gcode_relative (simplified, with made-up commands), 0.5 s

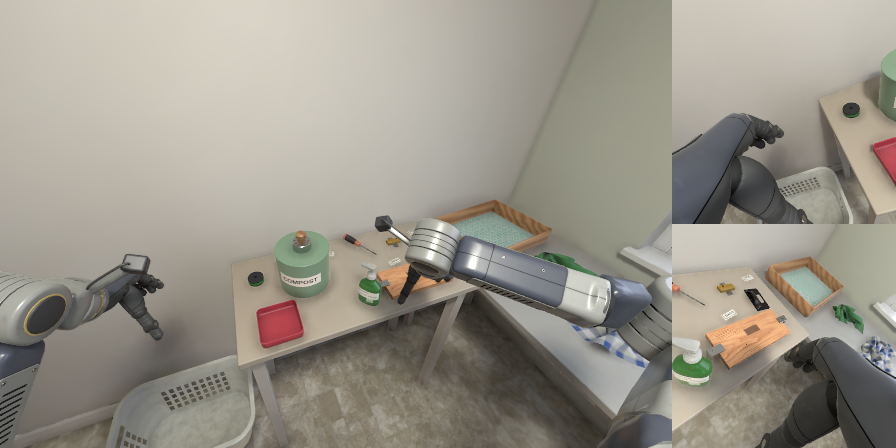R 506 -249 196, 10 13 -99, 62 -78 -4, 96, tips 15 -12 123, 21 106 124, 4 106 125, -13 107 122, -28 104 102. L 485 287 235, 15 -22 -97, -93 -35 -6, 96, tips 15 12 123, 21 -106 124, 4 -106 125, -13 -107 122, -28 -104 102. Base. Camera 120 -12 661, 81 -11 -58, -14 -99 0

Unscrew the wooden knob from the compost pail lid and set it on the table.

T1 G91 G1 X-2.3 Y1.5 Z2.0
T2 G91 G1 X-2.4 Y1.6 Z1.2
M100 (base) 23.2 -9.7 0.0
